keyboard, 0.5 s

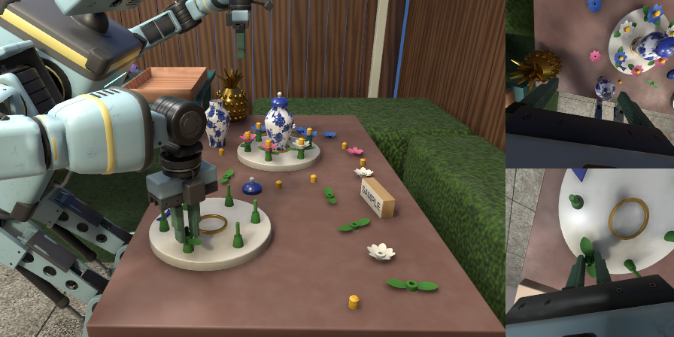R -120 402 634, 0 100 0, 77 0 64, 18. L -36 187 1321, 0 100 0, -1 0 -100, 110. Base. Camera 461, 0 40 92, 100 1 0

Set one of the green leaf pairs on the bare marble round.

R> f2 z15
